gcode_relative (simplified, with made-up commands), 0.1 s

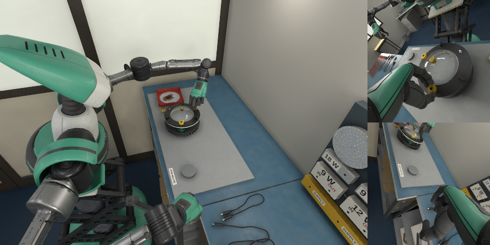R 362 -381 955, 1 0 -100, 71 70 1, 30, tips 16 16 107, 16 78 107, 6 43 74, -10 40 66, -21 39 60. L 591 197 909, 2 0 -100, 65 76 1, 17, tips 15 -32 123, 24 -64 125, 7 -65 125, -10 -42 60, -22 -40 54. Base. Camera 296 -664 1605, 19 72 -67, 96 -27 -1

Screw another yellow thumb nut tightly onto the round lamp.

T1 G91 G1 X0.0 Y0.0 Z0.0 A0.0 B0.0 C0.0 S29.8
T2 G91 G1 X-0.1 Y-0.5 Z0.1 A-0.1 B0.1 C-1.5 S1.5
